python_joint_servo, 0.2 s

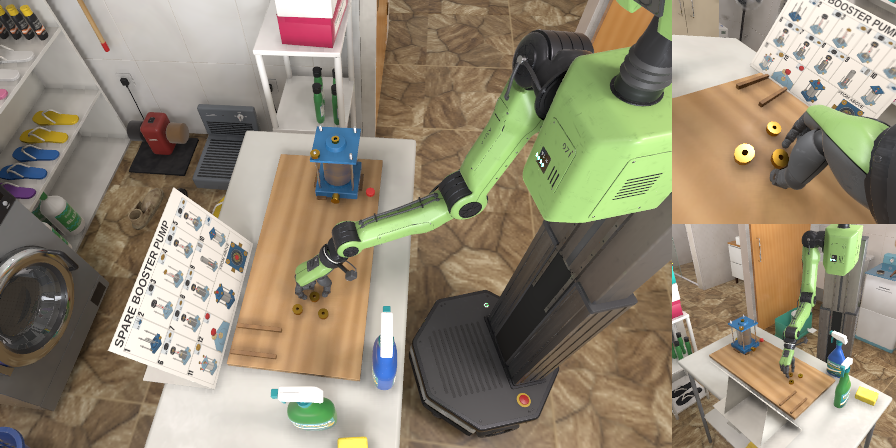R joints 15 -5 66 -43 7, 568 -93 37, 1 16 -99, 100 -8 -1, 24, tips 15 20 124, 15 74 125, 6 44 75, -10 40 66. Torso joints 909. Base. Camera 531 426 1169, -5 -54 -84, -98 19 -7
arm.servo_j([0.260, -0.083, 1.151, -0.759, 0.126])
arm.gripper.move(0.024)
arm.move_thumb(0.015, 0.020, 0.124)
arm.move_index(0.015, 0.074, 0.125)
arm.move_middle(0.006, 0.044, 0.075)
arm.move_ring(-0.010, 0.040, 0.066)
torso.move(0.909)
base.move(0.000, 0.000, 0.000)

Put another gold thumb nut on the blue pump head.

arm.servo_j([0.263, -0.083, 1.133, -0.742, 0.126])
arm.move_index(0.016, 0.073, 0.125)
